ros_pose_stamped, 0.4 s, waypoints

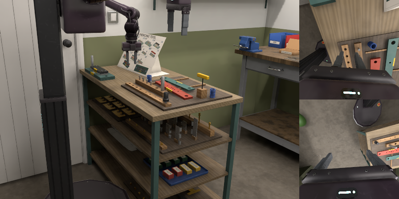R 339 -370 1236, 0 0 -100, 0 100 0, 110. L 371 324 971, 0 1 -100, 100 -9 0, 35. Base. Camera -157 -1420 1361, 33 89 -33, 94 -34 1
right_pose: {position: {x: 0.3391, y: -0.3704, z: 1.2361}, orientation: {x: 0.000, y: -1.000, z: 0.000, w: 0.001}}
right_gripper: {position: 0.1100}
left_pose: {position: {x: 0.3713, y: 0.3238, z: 0.9710}, orientation: {x: -0.737, y: -0.676, z: -0.002, w: 0.004}}
left_gripper: {position: 0.0346}
base: {forward: 0.0000, left: 0.0000, turn_left: 0.000}

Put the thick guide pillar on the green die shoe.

right_pose: {position: {x: 0.3391, y: -0.3710, z: 1.2360}, orientation: {x: 0.000, y: -1.000, z: 0.000, w: 0.001}}
left_pose: {position: {x: 0.4107, y: 0.2112, z: 0.9695}, orientation: {x: -0.899, y: -0.438, z: -0.002, w: 0.002}}
